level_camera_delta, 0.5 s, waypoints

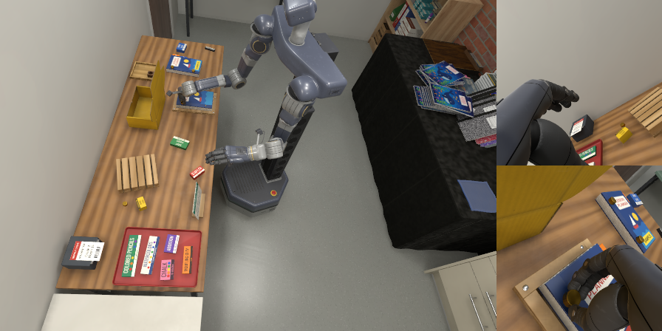R -213 1270 1200, 1 100 0, -37 0 93, 11, tips 11 33 123, 24 60 125, 7 57 125, -10 43 56, -22 42 51. L 22 993 624, -57 82 -6, 82 57 8, 96, tips 15 12 123, 21 -106 124, 4 -106 125, -13 -107 122, -28 -104 102. Base. Camera 1322, 12 85 52, 99 -14 0

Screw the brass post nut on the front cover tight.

R499500500499520500490t516529487i497484493m498487493r500500500l500500500 L500500500500500500500
